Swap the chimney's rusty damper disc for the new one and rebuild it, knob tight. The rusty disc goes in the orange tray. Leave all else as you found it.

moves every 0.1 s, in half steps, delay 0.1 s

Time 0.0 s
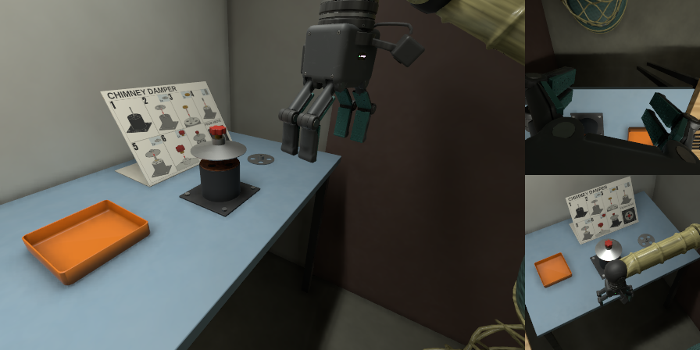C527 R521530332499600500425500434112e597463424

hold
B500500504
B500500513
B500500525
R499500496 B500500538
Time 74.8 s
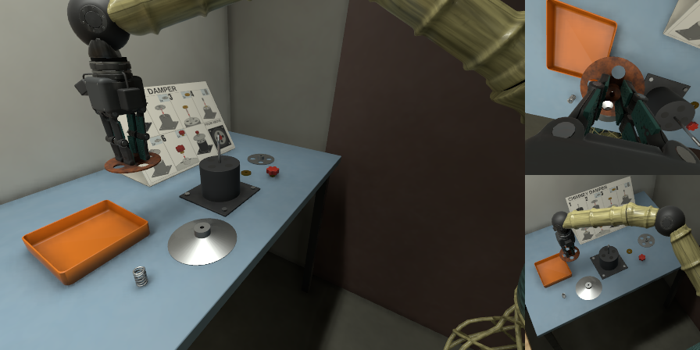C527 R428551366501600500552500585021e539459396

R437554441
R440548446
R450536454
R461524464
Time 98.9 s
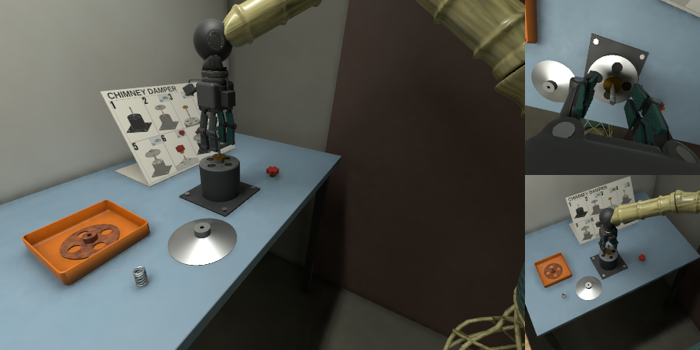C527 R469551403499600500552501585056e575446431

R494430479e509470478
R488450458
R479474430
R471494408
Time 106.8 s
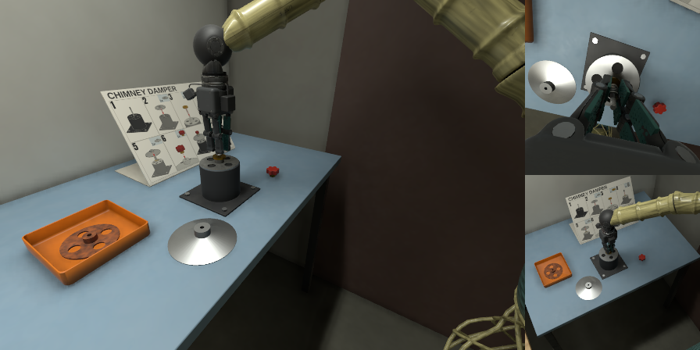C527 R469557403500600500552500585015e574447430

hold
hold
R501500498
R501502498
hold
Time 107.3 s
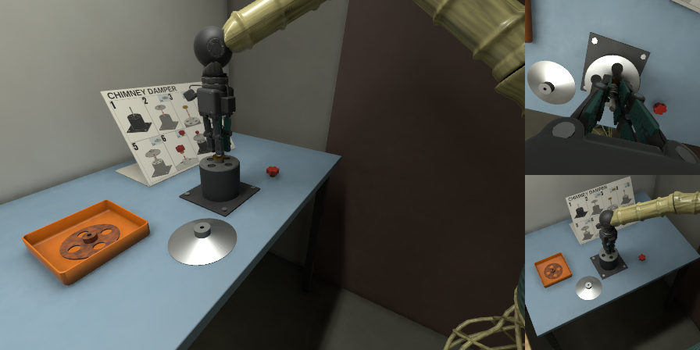C527 R469557403500600500552500585015e574447430

hold
hold
R500502500
R500504500
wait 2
R500502500500500500540
R500500500500500500540
R500500500500500500540
R500500500502500501540
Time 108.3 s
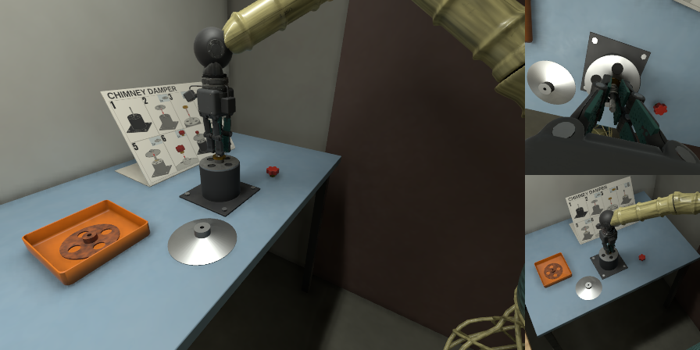C527 R469558403500600500552500585015e573448431

R501500498502500501540
R501498498500500500531
hold
hold
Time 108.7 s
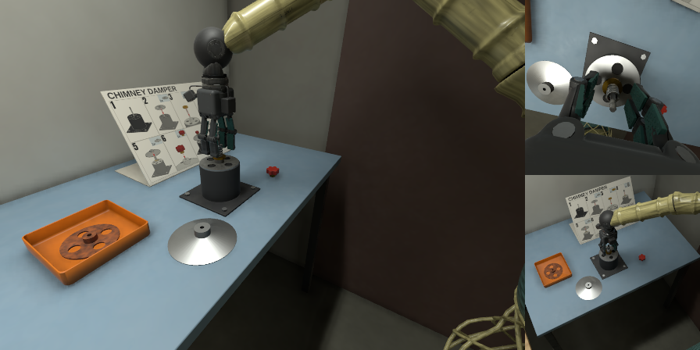C527 R469557403500600500552500585056e573447430

hold
hold
R501470498
R501440498
R501424498
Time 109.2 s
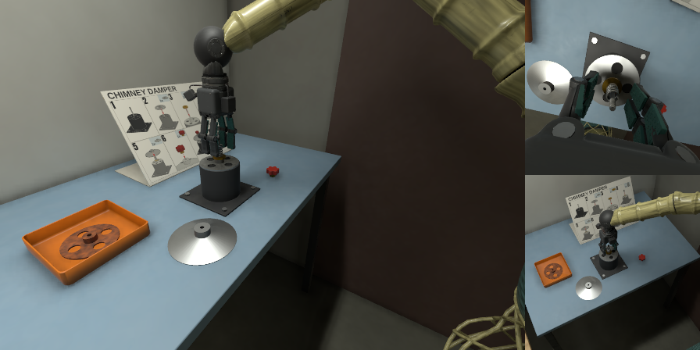C527 R469556403500600500552500585056e574447430

R500428494
R497440476
R496452454
R497470427
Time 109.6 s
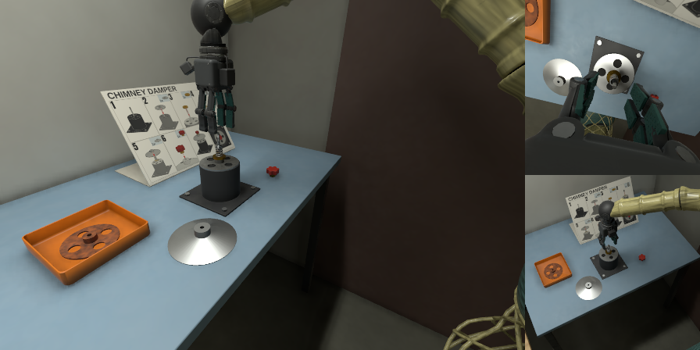C527 R469540401499600500552500585056e578442429

R496490404e477476448
R495516399e467482447
R495540406e459496453
R497558415e455506458
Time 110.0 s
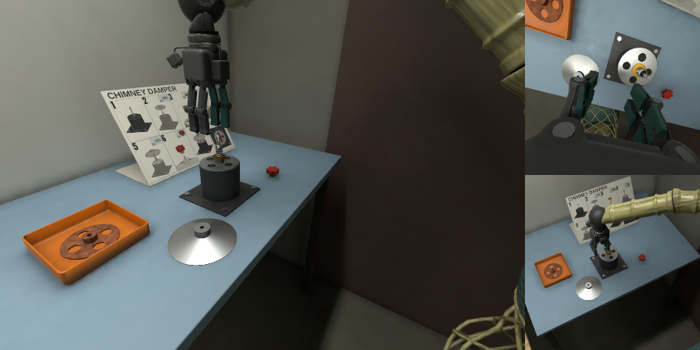C527 R468538382500600501552500585056e574437419

R498570423e452512459
R498578430
R498584436
R498586442
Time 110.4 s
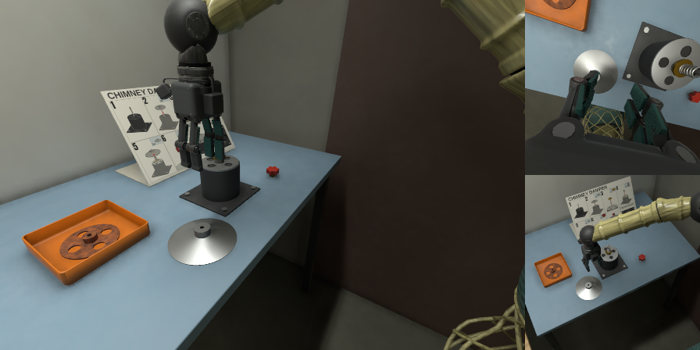C527 R467552365500600501552500585056e563439410

R499584451
R499572464
R499556477
R499532489
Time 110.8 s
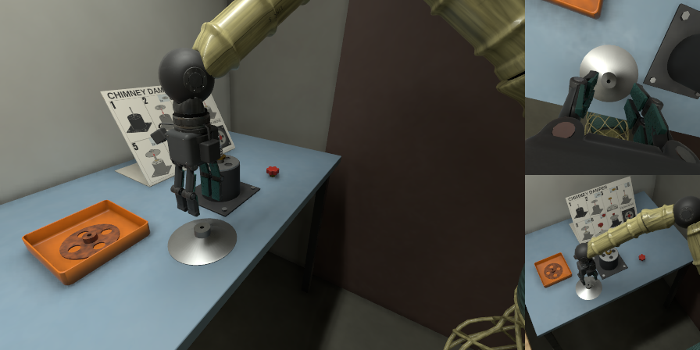C527 R466570355500600501552499585056e553445403

hold
hold
hold
R501514498
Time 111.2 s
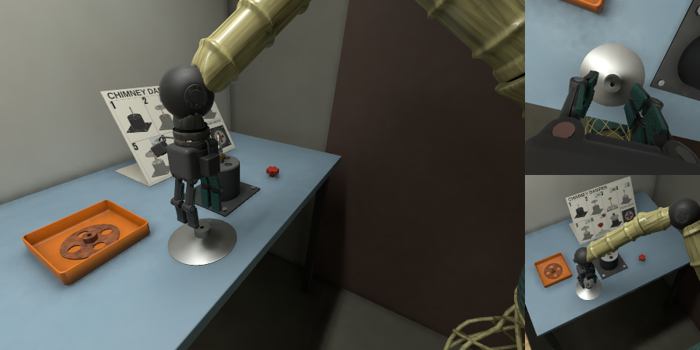C527 R466574353500600500552500585056e551447402

R501530498
R500540500
R500538500e485514489
R501532498
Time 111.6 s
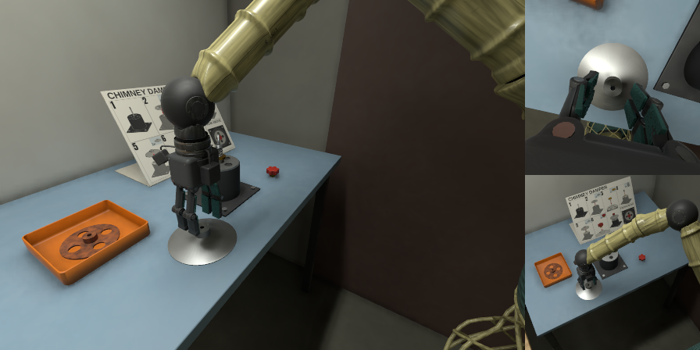C527 R466580353500600500552500585056e549449401

R501522498
R500512500
hold
hold
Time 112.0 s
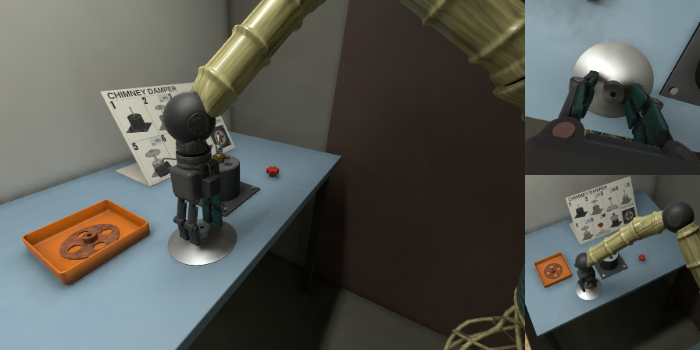C527 R466585353500600500552500585056e546452400

hold
R500500500500500500463
hold
hold
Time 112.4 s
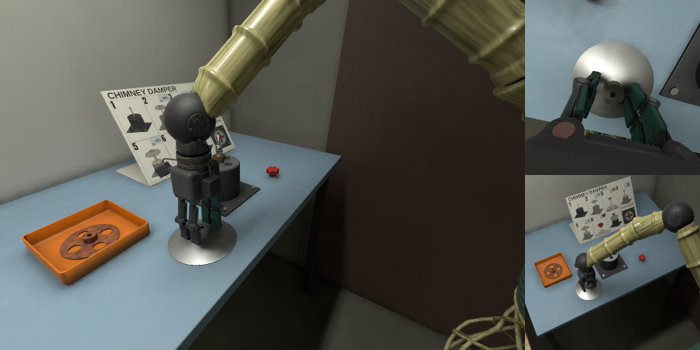C527 R466585353500600500552500585040e546452400

hold
hold
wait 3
R500486500
R500468500
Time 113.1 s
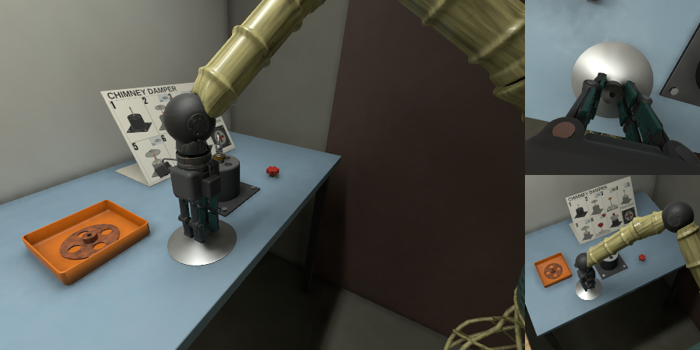C527 R466585353500600500552500585032e546452400

R501438503
R502412507
R500398513
R501396521
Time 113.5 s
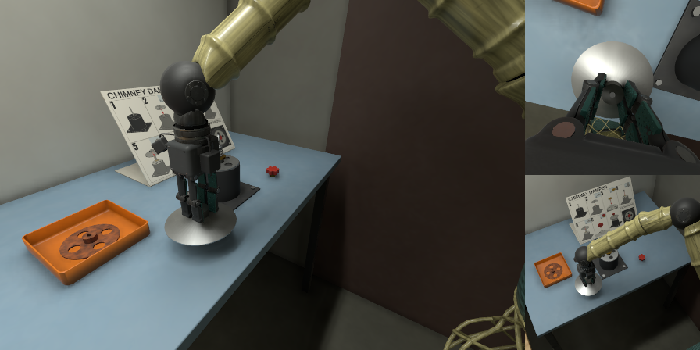C527 R466570354499600500552500585032e552446402

R500398532e548462522
R500402538e548466522
R503408549e548474528
R503416560
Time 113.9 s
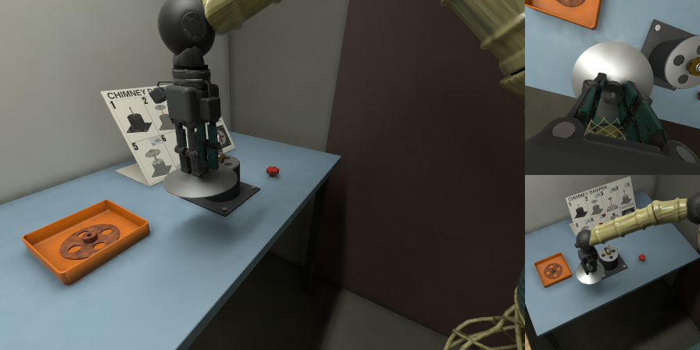C527 R467549362499600500552500585032e563438407

R502424572
R503434581
R504452590
R504470596
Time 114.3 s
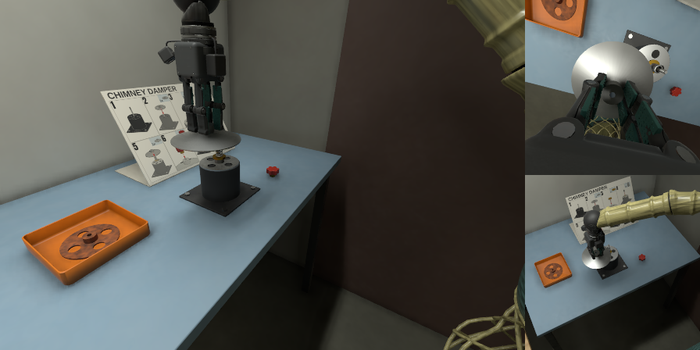C527 R468533378499600500552501585032e573435416

R505494599
R505512592
R502526570
R502532545e503512518
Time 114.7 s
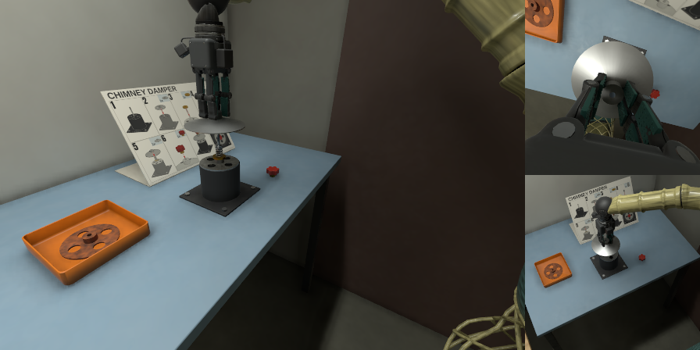C527 R469533399500600500552501585032e580439427

R502530520e498506506
R501524503
R503522499
R500520500
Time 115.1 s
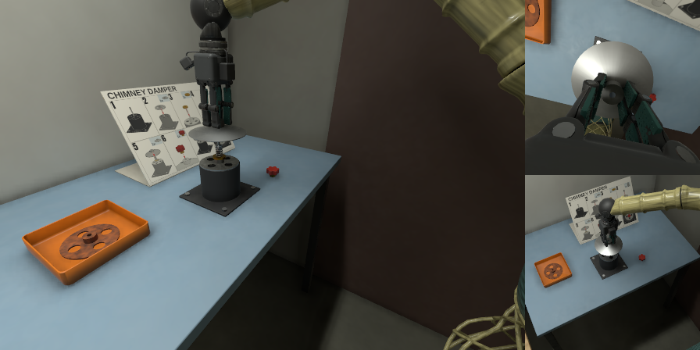C527 R469540403500600500552500585032e579441429

R500520500
R501518498
R501512498
hold
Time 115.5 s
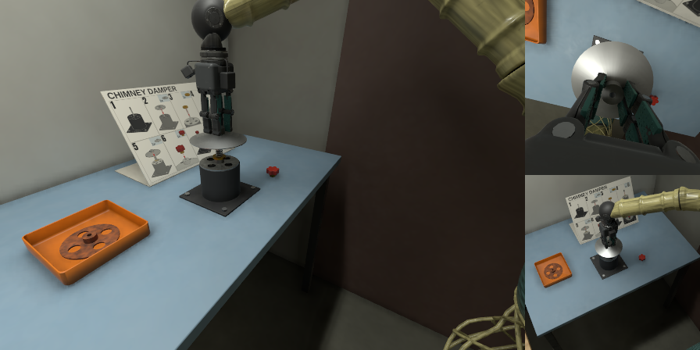C527 R469544403500600500552500585032e578443430

hold
hold
R501514498
R501528498
R500532500
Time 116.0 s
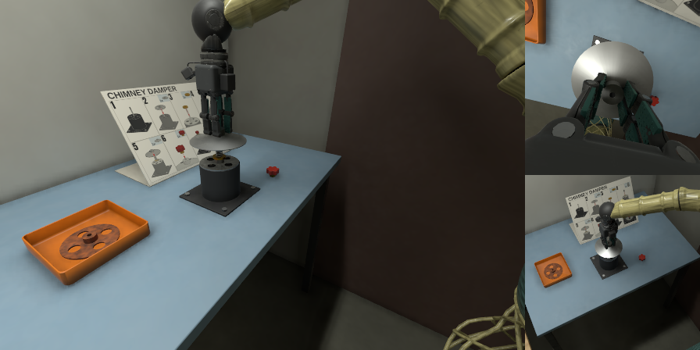C527 R469545403500600500552500585032e577443430

R500522500
R501510498
R501502498
hold
